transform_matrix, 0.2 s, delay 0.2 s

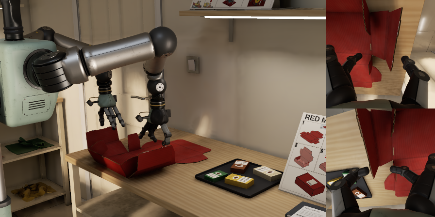R 521 -190 131, -1 -3 -100, 10 99 -3, 44, tips 0 -34 130, 23 102 129, 0 28 131, -23 103 129. L 521 172 138, 0 -6 -100, 10 99 -6, 95, tips 0 61 145, 23 -101 131, 0 -52 147, -23 -103 129. Base. Camera -553 -1476 685, 63 74 -24, 75 -66 -3
right matrix: -0.995 0.102 -0.015 0.521 0.102 0.994 -0.027 -0.190 0.012 -0.028 -1.000 0.131; gripper: 0.044; thumb: 0.000 -0.034 0.130; index: 0.023 0.102 0.129; middle: 0.000 0.028 0.131; ring: -0.023 0.103 0.129
left matrix: -0.995 0.104 -0.005 0.521 0.104 0.993 -0.059 0.172 -0.001 -0.060 -0.998 0.138; gripper: 0.095; thumb: 0.000 0.061 0.145; index: 0.023 -0.101 0.131; middle: 0.000 -0.052 0.147; ring: -0.023 -0.103 0.129
base: 0.000 0.000 0.000

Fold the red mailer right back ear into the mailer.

right matrix: -0.983 0.070 -0.168 0.575 0.068 0.997 0.019 -0.168 0.169 0.007 -0.986 0.146; gripper: 0.040; thumb: 0.000 -0.030 0.129; index: 0.023 0.103 0.129; middle: 0.000 0.027 0.130; ring: -0.023 0.102 0.130
left matrix: -0.998 0.065 -0.001 0.473 0.065 0.998 0.023 0.092 0.003 0.023 -1.000 0.132; gripper: 0.126; thumb: 0.000 0.075 0.144; index: 0.023 -0.103 0.129; middle: 0.000 -0.070 0.147; ring: -0.023 -0.102 0.130
